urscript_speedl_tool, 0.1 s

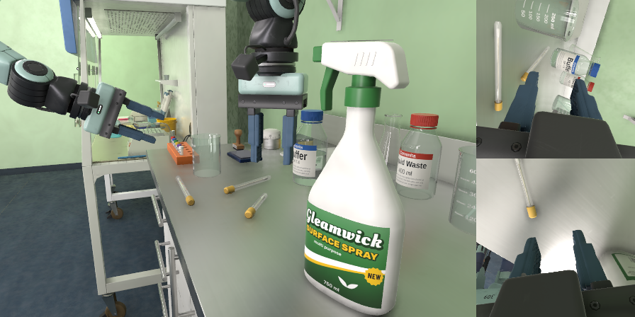R 52 124 508, 0 100 0, 94 0 -34, 40. L -175 107 683, 84 40 35, 38 -91 13, 40. Camera 240, 0 25 97, 100 1 0

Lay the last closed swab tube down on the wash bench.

speedl(in_tool([0.000, 0.000, 0.000, 0.00, 0.00, 0.00]), a=5) # right
rq_move(147) # right
speedl(in_tool([0.000, 0.000, 0.000, 0.00, 0.00, 0.00]), a=5) # left
rq_move(147) # left
